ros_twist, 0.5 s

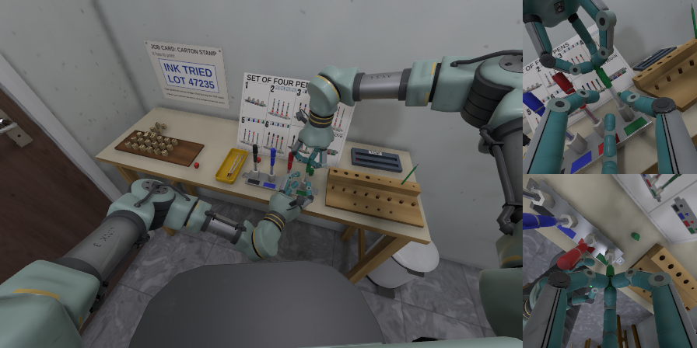R 549 -178 137, 0 0 -100, -14 -99 0, 6, tips 0 -11 132, 10 6 132, -9 6 132. L 514 -148 84, 82 -57 1, -57 -82 0, 37, tips 0 26 147, 23 -13 147, -23 -13 147. Base. Camera 105 -5 594, 66 -3 -75, -5 -100 0

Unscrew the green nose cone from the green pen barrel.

right_twist: {linear: {x: 0.000, y: 0.001, z: -0.003}, angular: {x: 0.00, y: 0.00, z: 2.12}}
right_gripper: {position: 0.000}
right_thumb: {thumb_x: 0.000, thumb_y: 0.000, thumb_z: 0.000}
right_index: {index_x: 0.000, index_y: 0.000, index_z: 0.000}
right_middle: {middle_x: 0.000, middle_y: 0.000, middle_z: 0.000}
left_twist: {linear: {x: 0.000, y: 0.000, z: 0.000}, angular: {x: 0.00, y: 0.00, z: 0.00}}
left_gripper: {position: 0.037}
left_thumb: {thumb_x: 0.000, thumb_y: 0.000, thumb_z: 0.000}
left_index: {index_x: 0.000, index_y: 0.000, index_z: 0.000}
left_middle: {middle_x: 0.000, middle_y: 0.000, middle_z: 0.000}
cmd_vel: {linear: {x: 0.000, y: 0.000}, angular: {z: 0.000}}
